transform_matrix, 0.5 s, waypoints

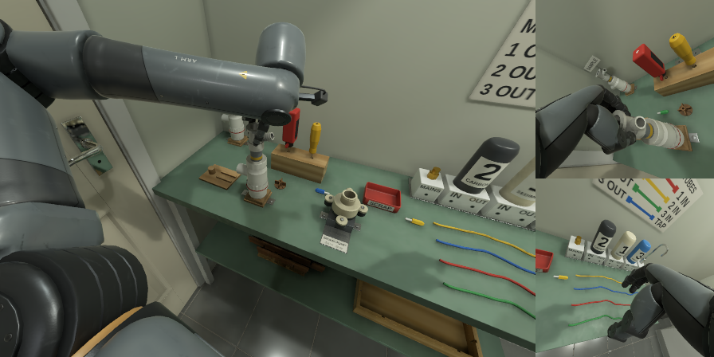R 480 -267 233, 0 0 -100, 87 -49 0, 74, tips 17 1 123, 28 92 125, 6 92 124, -13 40 67. L 507 288 226, -13 24 -96, -81 -58 -4, 25, tips 17 -24 123, 25 -67 125, 6 -66 124, -14 -43 56. Base. Camera 124 41 483, 65 37 -66, 49 -87 0
right matrix: 0.490 0.872 -0.003 0.480 0.872 -0.490 0.004 -0.267 0.002 -0.004 -1.000 0.233; gripper: 0.074; thumb: 0.017 0.001 0.123; index: 0.028 0.092 0.125; middle: 0.006 0.092 0.124; ring: -0.013 0.040 0.067
left matrix: 0.570 -0.812 -0.128 0.507 -0.777 -0.583 0.238 0.288 -0.268 -0.036 -0.963 0.226; gripper: 0.025; thumb: 0.017 -0.024 0.123; index: 0.025 -0.067 0.125; middle: 0.006 -0.066 0.124; ring: -0.014 -0.043 0.056
base: 0.000 0.000 0.000

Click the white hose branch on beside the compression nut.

right thumb: 0.017 0.002 0.123; middle: 0.006 0.091 0.124; ring: -0.013 0.040 0.066
left matrix: 0.570 -0.812 -0.129 0.508 -0.777 -0.583 0.237 0.288 -0.268 -0.035 -0.963 0.216; gripper: 0.010; thumb: 0.024 -0.066 0.105; index: 0.023 -0.043 0.116; middle: 0.006 -0.046 0.114; ring: -0.013 -0.043 0.056
